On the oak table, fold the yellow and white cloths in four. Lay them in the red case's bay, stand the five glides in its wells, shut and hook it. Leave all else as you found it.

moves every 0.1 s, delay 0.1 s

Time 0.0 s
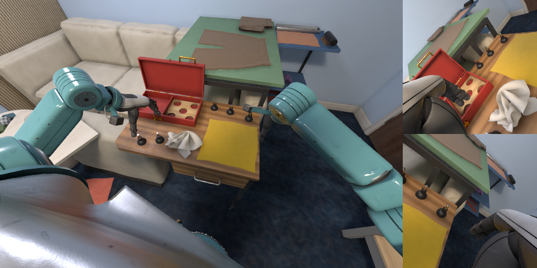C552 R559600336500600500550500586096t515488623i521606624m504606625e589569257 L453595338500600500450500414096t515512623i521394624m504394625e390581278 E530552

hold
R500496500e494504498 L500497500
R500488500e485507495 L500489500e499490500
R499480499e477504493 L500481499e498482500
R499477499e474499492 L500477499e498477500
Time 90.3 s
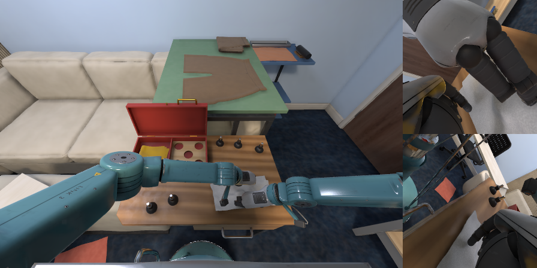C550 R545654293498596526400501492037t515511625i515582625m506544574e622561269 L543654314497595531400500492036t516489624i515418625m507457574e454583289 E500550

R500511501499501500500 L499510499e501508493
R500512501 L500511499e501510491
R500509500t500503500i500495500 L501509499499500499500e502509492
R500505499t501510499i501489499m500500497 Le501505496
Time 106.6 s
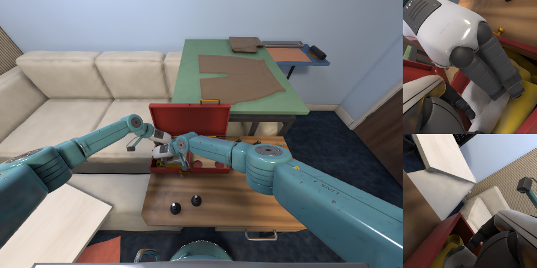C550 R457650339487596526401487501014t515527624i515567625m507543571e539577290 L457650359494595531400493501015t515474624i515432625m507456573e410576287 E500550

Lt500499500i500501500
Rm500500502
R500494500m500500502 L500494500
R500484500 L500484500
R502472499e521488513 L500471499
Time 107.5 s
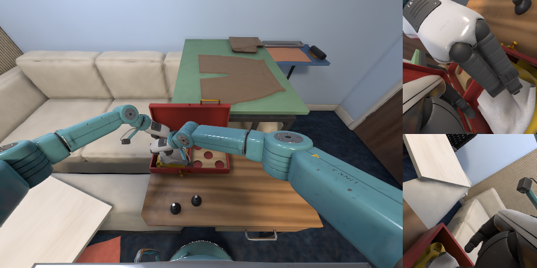C550 R460635337487596527401487501014t515526624i515568625m507543574e552571297 L458635357494595531400493501014t515474624i515432625m506456574e402569286 E500550

R544486472499500501500 L506486472
R543490472 L506489473e483491490
R539492474 L505491475
R528495481 L504493482
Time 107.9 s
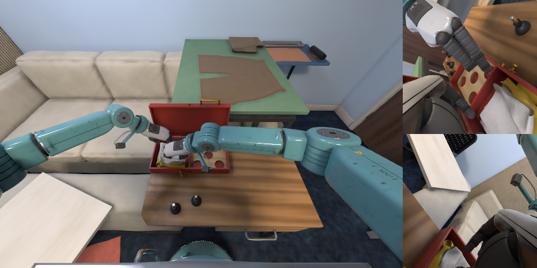C550 R477627327486595527401486501014t515526624i515568625m507543574e575570297 L460627346494595531400493501014t515474624i515432625m506456574e393565282 E500550

R513498491
R503501497
R500501500
L500500500
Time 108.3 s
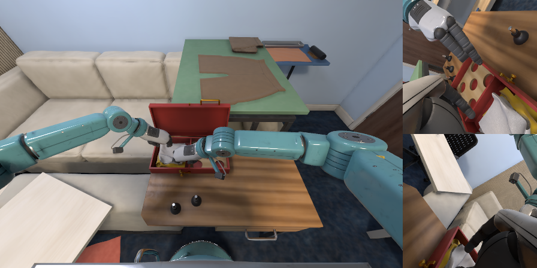C550 R484626322486595526401486501014t515526624i515568625m507543574e583570295 L461626342494595531400493501014t515474624i515432625m506456574e391564280 E500550

hold
hold
B501495500
B504483499
B507468499
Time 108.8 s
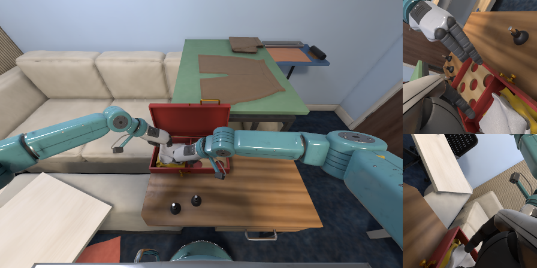C550 R485626322487596526401486501014t515526624i515568625m507543574e584570295 L461626342494595531400493501014t515474624i515432625m506456574e392564280 E500550

B510457498
B510455498
B509462499
B505476500
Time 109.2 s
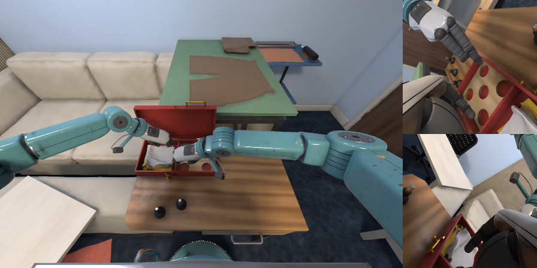C550 R484626322487596526401486501014t515526624i515568625m507543574e583570295 L461626342494595531400493501014t515474624i515432625m506456574e391564280 E500550

hold
hold
hold
hold
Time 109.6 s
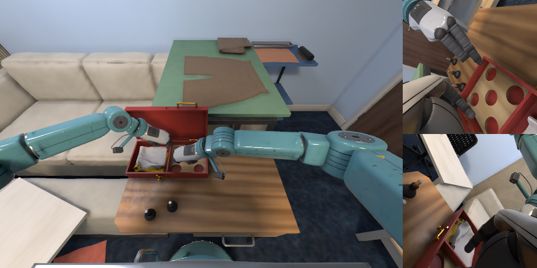C550 R484626322487596526401486501014t515526624i515568625m507543574e583570295 L461626342494595531400493501014t515474624i515432625m506456574e391564280 E500550

hold
hold
hold
Li500499500m500500501
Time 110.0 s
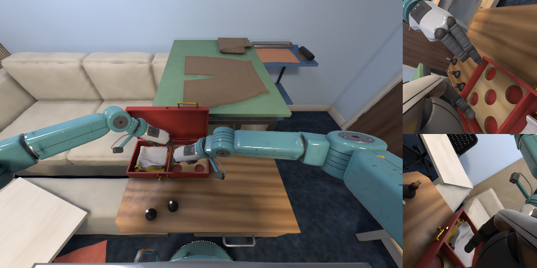C550 R484626322487596526401486501014t515526624i515568625m507543574e583570295 L461626342494595531400493501014t515474624i515432625m506456574e391564280 E500550

Lt500507501i500491502m500499506
Lt500520502i501479502m499493528
Lt500532500i502472500m498466546
Lt500532498i502474498m498444544
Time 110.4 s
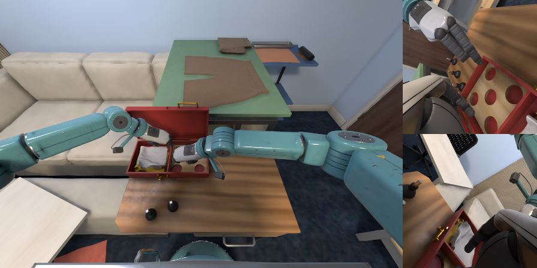C550 R484626322487596526401486501014t515526624i515568625m507543574e583570295 L461626342494595531400493501025t515480626i516423627m506456582e391564280 E500550

Li505481496m499452525
Lm500469505
Lt500503499m500485499
hold
